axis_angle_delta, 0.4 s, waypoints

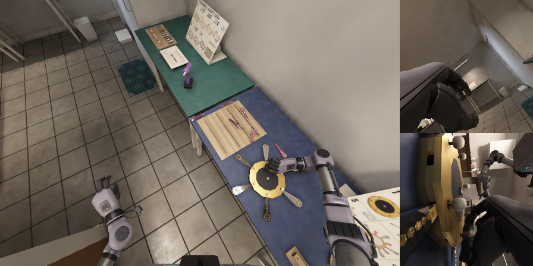R 378 -378 24, 50 60 -62, -59 76 26, 0, tips 14 35 108, 22 56 109, 5 45 63, -12 43 56, -28 40 51. L 261 400 143, 63 44 -64, -53 -37 -77, 34, tips 15 -22 125, 23 -72 125, 5 -72 125, -11 -40 66, -27 -38 59. Base. Head 0 66. Camera 220 0 786, 41 0 -91, 0 -100 0

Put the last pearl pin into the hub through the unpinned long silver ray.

right position: 0.0 0.0 0.0; gripper: 0.2; thumb: 0.0 -0.1 0.0; index: 0.0 0.1 0.0; middle: 0.0 0.0 0.0; ring: 0.0 0.0 0.0; little: 0.0 0.0 0.0
left position: 0.0 0.0 0.0; gripper: 3.5; thumb: 0.0 0.1 0.0; index: 0.0 0.0 0.0; ring: 0.0 0.0 0.0; little: 0.0 0.0 -0.1
base: 0.0 0.0 0.0
